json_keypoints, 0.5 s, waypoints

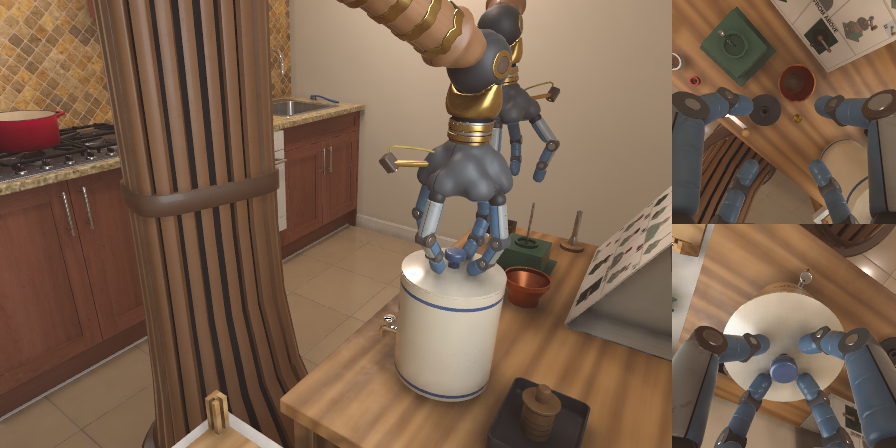R 579 95 222, 0 0 -100, 0 100 0, 52, tips 0 -36 179, 36 0 179, 0 36 179, -36 0 179. L 475 400 270, 18 7 -98, 94 29 20, 99, tips 0 59 179, 59 0 179, 0 -59 179, -59 0 178. Base. Camera 951 -454 545, -71 59 -39, 64 77 1
{"right": {"points": [579.5, 95.4, 341.7, 579.2, 59.5, 221.7, 579.3, 131.1, 221.7], "thumb": [0.0, -35.6, 178.6], "index": [35.8, 0.4, 178.6], "middle": [0.3, 35.7, 178.7], "ring": [-36.0, 0.5, 179.1]}, "left": {"points": [453.1, 391.8, 387.7, 531.0, 417.0, 281.7, 419.3, 383.0, 258.4], "thumb": [0.0, 59.3, 178.6], "index": [59.4, -0.1, 178.8], "middle": [-0.3, -59.4, 178.8], "ring": [-59.2, 0.2, 178.4]}, "base": [0.0, 0.0, 0.000]}

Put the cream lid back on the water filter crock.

{"right": {"points": [579.1, 93.8, 358.9, 579.1, 57.7, 238.9, 579.2, 130.4, 239.0], "thumb": [0.0, -37.2, 178.6], "index": [37.3, 0.3, 178.6], "middle": [0.3, 36.3, 178.8], "ring": [-36.6, 0.5, 178.8]}, "left": {"points": [452.9, 391.7, 387.7, 530.8, 417.5, 281.9, 419.2, 383.3, 258.4], "thumb": [0.0, 59.4, 178.5], "index": [59.5, -0.1, 178.7], "middle": [-0.3, -59.5, 178.7], "ring": [-59.5, 0.2, 178.3]}, "base": [-0.4, -0.2, 0.000]}
